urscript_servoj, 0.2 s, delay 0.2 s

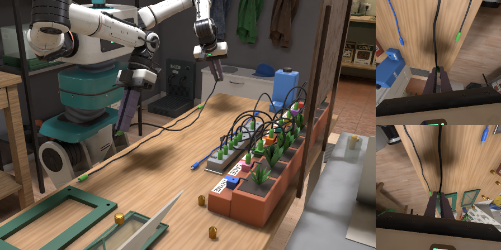R joints 121 40 -121 125 97 -101 9, 355 -296 989, 0 -54 -84, 92 -32 21, 12. L joints 125 46 -127 122 88 -97 -8, 399 343 987, 8 53 -84, -96 -19 -21, 11. Torso joints 362. Base. Camera 943 -1114 1412, -39 84 -38, 90 43 2
servoj([2.1197, 0.6962, -2.1064, 2.1827, 1.6973, -1.7625, 0.1618]) # right
rq_move(230) # right
servoj([2.1822, 0.8087, -2.2223, 2.1258, 1.5387, -1.6932, -0.1470]) # left
rq_move(232) # left
set_torso([0.362])
set_base([0.000, 0.000, 0.0000])

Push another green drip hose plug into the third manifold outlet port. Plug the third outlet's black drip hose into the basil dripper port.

servoj([2.2072, 0.6109, -1.9744, 1.9804, 1.8090, -1.7428, 0.2646]) # right
rq_move(255) # right
servoj([2.2395, 0.8309, -2.1097, 1.8584, 1.6108, -1.6749, -0.2063]) # left
rq_move(254) # left
set_base([0.000, 0.000, 0.0003])
